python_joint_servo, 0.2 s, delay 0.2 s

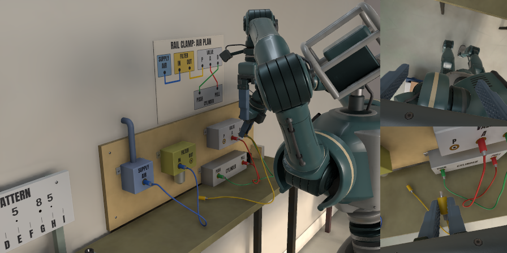R joints 118 49 -105 113 -94 77 -116, 497 -197 246, 44 0 -90, 0 -100 -1, 14. L joints 10 137 47 115 -20 105 -127, 200 208 455, 0 0 -100, 0 -100 0, 110. Torso joints 438. Base. Camera -281 1034 677, 62 -73 -27, -77 -64 -3
right.servo_j([2.057, 0.863, -1.829, 1.974, -1.646, 1.343, -2.020])
right.gripper.move(0.014)
left.servo_j([0.181, 2.387, 0.816, 2.002, -0.350, 1.832, -2.222])
left.gripper.move(0.110)
torso.move(0.438)
base.move(0.000, 0.000, 0.000)

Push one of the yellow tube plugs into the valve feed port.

right.servo_j([1.922, 0.813, -1.864, 1.719, -1.633, 1.272, -2.223])
right.gripper.move(0.000)
